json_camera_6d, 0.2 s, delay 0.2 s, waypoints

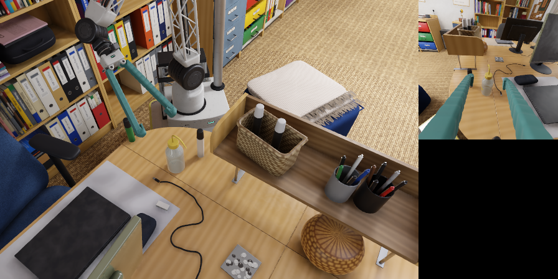R -202 -68 1125, 58 81 7, -70 54 -46, 123. Camera 1022, 0 -65 -76
{"arm": {"position": [-0.202, -0.068, 1.125], "rotation": [0.412, -0.221, -0.884, -0.703, 0.540, -0.463], "gripper": 0.123}}

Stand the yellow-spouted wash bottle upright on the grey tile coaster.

{"arm": {"position": [-0.202, -0.041, 1.157], "rotation": [0.414, -0.229, -0.881, -0.697, 0.543, -0.468], "gripper": 0.123}}
